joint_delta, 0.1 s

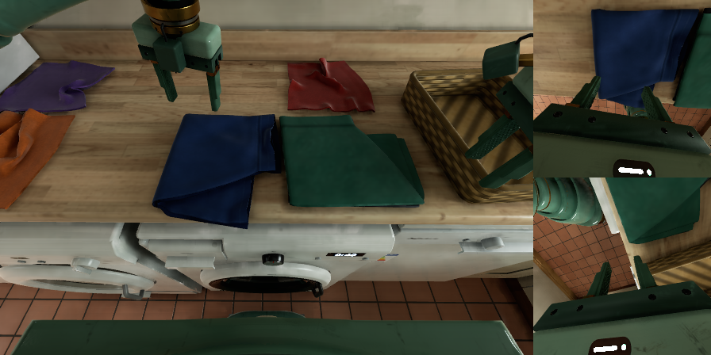R joints 117 75 -88 133 154 -127 22, 334 -308 1089, -1 0 -100, 99 -12 -1, 41. L joints 105 29 -82 96 143 -132 103, 491 134 1083, 2 8 -100, -21 -97 -8, 73. Torso joints 315. Base. Head 0 56. Camera 146 0 1338, 56 0 -83, 0 -100 0

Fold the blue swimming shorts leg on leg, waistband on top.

R499500500500499501500500 L466499528507484486433503 B500500500
